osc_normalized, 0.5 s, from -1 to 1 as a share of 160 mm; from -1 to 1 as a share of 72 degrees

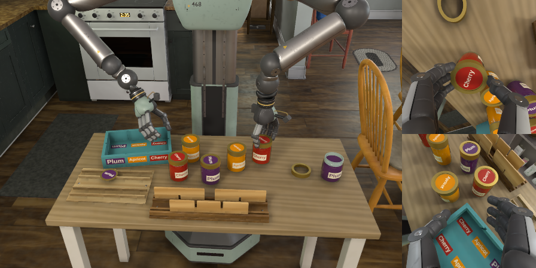R 362 -181 933, 37 55 -75, 89 -43 12, 71, tips 0 -45 145, 23 43 147, 0 43 147, -23 43 147. L 377 204 925, -3 1 -100, 83 -56 -3, 64, tips 0 41 144, 23 -33 146, 0 -41 147, -23 -35 147. Base. Camera 1536 79 1703, -83 -8 -55, -8 100 -2

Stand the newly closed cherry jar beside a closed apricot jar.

[0.447, -0.616, -0.045, -0.277, 0.131, 0.049, -0.12, 0.000, 0.000, 0.000, 0.000, 0.000, 0.000, 0.000, 0.000, 0.000, 0.000, 0.000, 0.000, 0.450, 0.042, -0.091, 0.007, 0.008, 0.384, 0.22, 0.000, 0.000, 0.000, 0.000, 0.000, 0.000, 0.000, 0.000, 0.000, 0.000, 0.000, 0.000, 0.000, 0.000, 0.000]
